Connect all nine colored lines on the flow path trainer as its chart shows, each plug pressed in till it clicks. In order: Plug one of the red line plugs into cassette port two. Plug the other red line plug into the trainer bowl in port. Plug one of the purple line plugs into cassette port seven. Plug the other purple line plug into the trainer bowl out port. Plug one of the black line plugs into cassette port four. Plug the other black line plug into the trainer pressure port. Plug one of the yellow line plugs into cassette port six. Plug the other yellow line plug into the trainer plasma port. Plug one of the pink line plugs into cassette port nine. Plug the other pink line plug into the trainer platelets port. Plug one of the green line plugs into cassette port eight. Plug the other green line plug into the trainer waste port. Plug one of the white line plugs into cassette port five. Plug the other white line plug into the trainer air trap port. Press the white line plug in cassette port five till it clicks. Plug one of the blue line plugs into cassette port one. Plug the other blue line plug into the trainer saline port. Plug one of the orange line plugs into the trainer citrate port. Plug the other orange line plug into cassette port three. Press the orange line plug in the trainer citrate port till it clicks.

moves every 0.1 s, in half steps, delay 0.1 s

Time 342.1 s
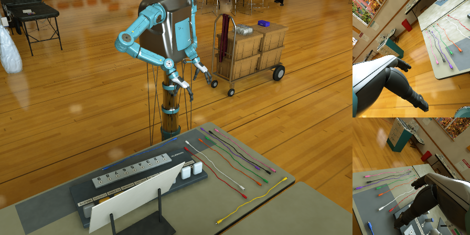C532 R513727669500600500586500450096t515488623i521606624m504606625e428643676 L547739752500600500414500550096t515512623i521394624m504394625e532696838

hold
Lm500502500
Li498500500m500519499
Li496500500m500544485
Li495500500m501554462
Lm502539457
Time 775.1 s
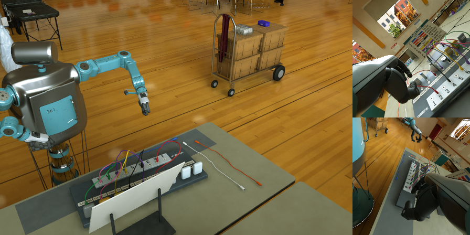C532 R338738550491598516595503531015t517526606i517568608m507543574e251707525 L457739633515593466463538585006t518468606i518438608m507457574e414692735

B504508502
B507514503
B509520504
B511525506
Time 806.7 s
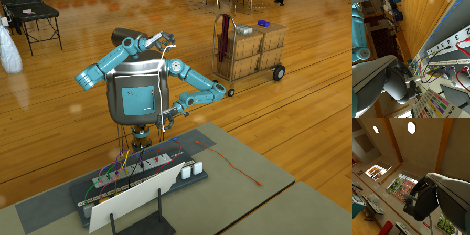C532 R501629617588544481543410491001t518534607i519556608m507545563e388670609 L486737595484551415598500481001t517466606i519445608m507455563e565723676

R555552546500492500500 L563552544504500500500
R533570538500492500500 L541570535504500498500
R508590532500494500500e511574489 L516592529504500498500
R494604528500494500500e495586488 L500604524
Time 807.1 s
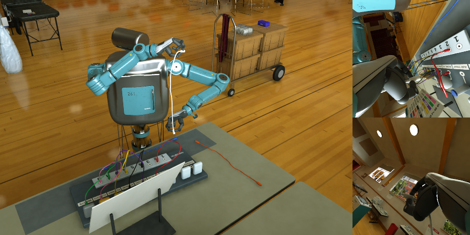C532 R511641627589544486543410493001t518534607i519556608m507545563e400677609 L497750604484553417598500481001t517466606i519445608m507455563e572713692

R487610521500492500500e485594491 L493608517502498500500
R487608511500492500500e478594496 L493608509
R488602495500494500500e472586500 L492604495502500500500
R489594479500494500500 L493596478t502485492i503515491
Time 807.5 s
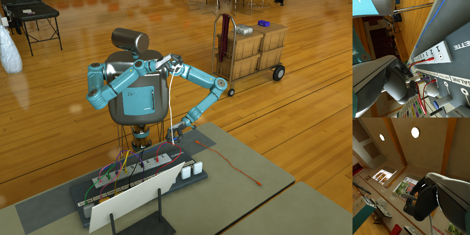C532 R509661631589543490543410495001t518534607i519556608m507545563e398697607 L496770606485554417598500482001t517466606i519445608m507455563e569722694

R488586467500494502500 L492586464
R487578457500494502500 L491576457
R484562449500494500500t501514493i503486490 L490562449
R484548443500494500500 L490546443
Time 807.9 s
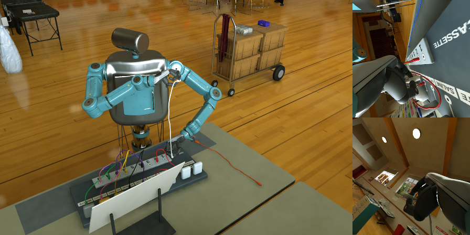C532 R506681623590544494544410497001t518534607i519556608m507545563e390711608 L494790599484555418598501482001t517466606i519445608m507455563e561736691

R484530439 L490528437
R484516435500496502500 L488516435
R486508437 L488508437
R486504441500496500500 L488506443
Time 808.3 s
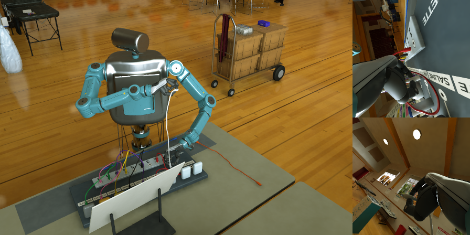C532 R503687610590544497544410499001t518534606i519556608m507545563e381710607 L492795585484554418598501481001t517466606i519445608m507455563e551745682

R489502453 L491504453
R491500462 L493500462e484498467
R497498478 L496498476
R499498488 L499498486
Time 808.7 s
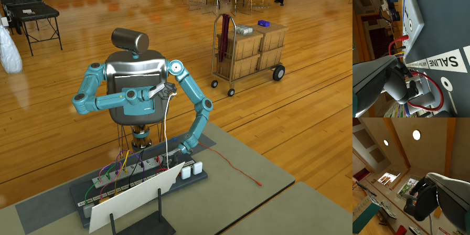C532 R501688601590544498544410499001t518534607i519556608m507545563e377703606 L490796576484555418598500482001t517466606i519445608m507455563e545746673

hold
R500500498
hold
hold
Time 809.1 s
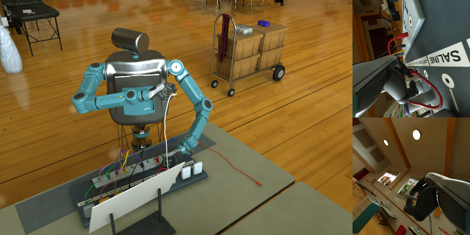C532 R501687600590544498544410499001t518534607i519556608m507545563e377702606 L490796575485555418598500482001t517466606i519445608m507455563e545746671

hold
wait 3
R500494500 L500494502
R500484500 L500484504
R500470500 L500470506
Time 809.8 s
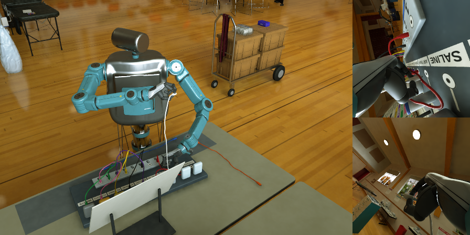C532 R501687600590544498544410499001t518534607i519556608m507545563e377702606 L490795575485555418598500482001t517466606i519445608m507455563e545746672

R500458500 L501460508
R500450500 L501450510
R500446500 L501446514
R500438500 L503438520
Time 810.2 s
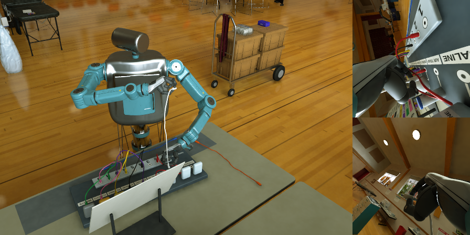C532 R501677600590544498544410499001t518534607i519556608m507545563e377695605 L490786577485555418598500482001t517466606i519445608m507455563e550742673

R500432500 L504432524
R500426502 L504428528e541454513
R500424500 L504426532
R500424500 L504424532
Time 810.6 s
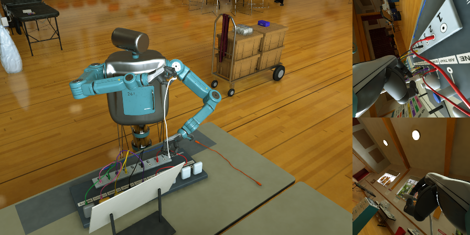C532 R501663600590544498544410499001t518534607i519556608m507545563e378681606 L491771583485555418598500482001t517466606i519445608m507455563e558734675

R500424500 L506424532
R500424500 L508424530
R500428500 L510428527
R500442500 L507442520
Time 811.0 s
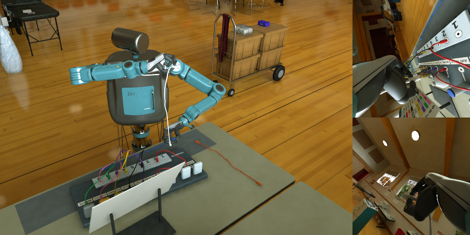C532 R501649600590544498544410499001t517534607i519556608m507545563e378665610 L492757589485555418598500482001t517466606i519445608m507455563e565725679

R498458500 L507460514
R498478500 L502478506
hold
hold
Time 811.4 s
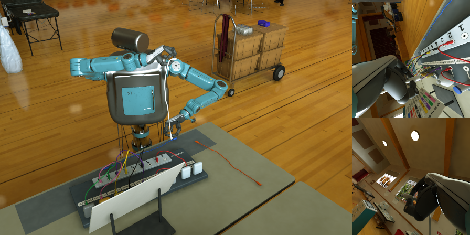C532 R501639600590544498544410499001t517534607i519556608m507545563e379656614 L493748592485555418598500482001t517466606i519445608m507455563e568720681

hold
hold
hold
hold
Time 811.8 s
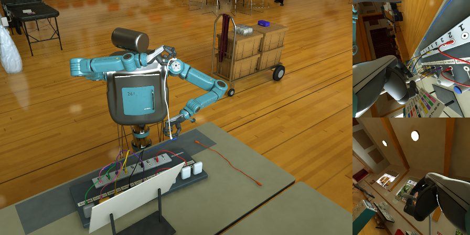C532 R501640600590544498544410499001t517534607i519556608m507545563e379656614 L493748592485555418598500482001t517466606i519445608m507455563e568720681

hold
hold
hold
R500508498 L499508490
R500520498 L495520478
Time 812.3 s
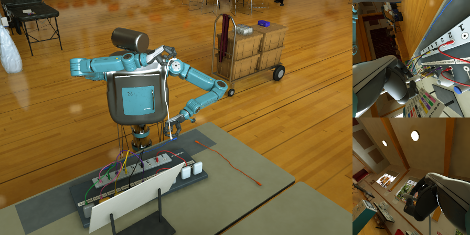C532 R501640600590544498544410499001t517534607i519556608m507545563e379656614 L493748592485555418598500482001t517466606i519445608m507455563e568720681

R500536498 L489536461
R500548500 L486548445
R500560500 L484558441
R500564500 L486564449
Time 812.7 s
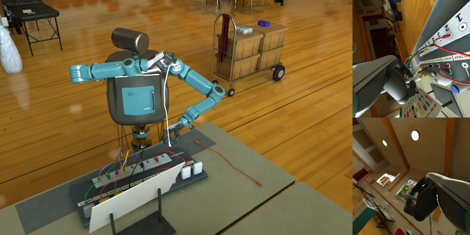C532 R501648600590544498544410499001t517534607i519556608m507545563e378663611 L491757582484555418598500482001t517466606i519445608m507455563e563726675

R500568500 L492568464
R500572502 L495572482
R500574502 L498574494
R502574500 L500574498
